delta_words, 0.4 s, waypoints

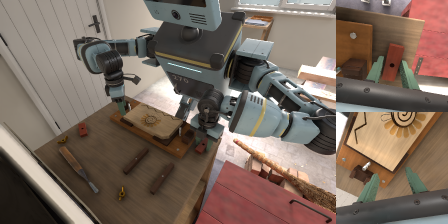R -203 438 555, 3 100 0, 20 0 -98, 58. L 133 518 414, 1 100 0, 77 -1 -64, 37. Base. Camera 532, -1 64 77, 100 2 0

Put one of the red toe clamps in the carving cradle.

R right 0 tipaway 0 L close 37 B500500500
